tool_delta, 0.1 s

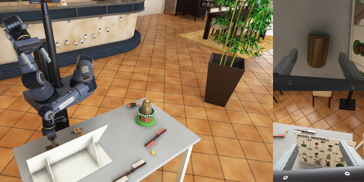R -434 398 869, 61 65 -46, -60 0 -80, 81. L -465 934 885, 0 100 0, 47 0 -88, 80. Base. Camera 1018, 3 52 85, 100 -5 0

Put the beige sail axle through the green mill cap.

L500499506 B500500500
